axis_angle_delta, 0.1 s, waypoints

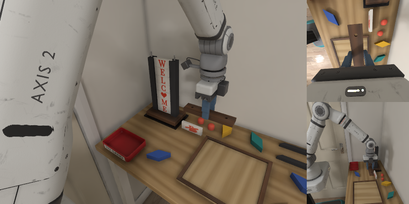R 572 -64 187, 0 -1 -100, 100 -10 0, 35. Base. Camera 113 -180 526, 68 49 -54, 54 -84 -8

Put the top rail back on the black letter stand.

position: 1.9 5.8 5.4; rotation: 0.98 0.09 0.19 0.2; gripper: 0.0
base: 0.0 0.0 0.0
